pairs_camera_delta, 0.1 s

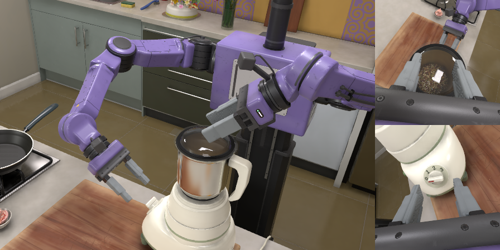R -129 158 948, 70 71 -1, -64 62 -46, 52. L 50 1 750, -79 43 43, 18 -51 84, 53. Camera 806, 7 -85 -52

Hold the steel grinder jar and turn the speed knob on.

R: position x=+2 y=-2 z=+1 rotation rx=-0.1 ry=-0.1 rz=+0.1 | L: position x=+48 y=+11 z=-20 rotation rx=-0.9 ry=+5.1 rz=+3.1
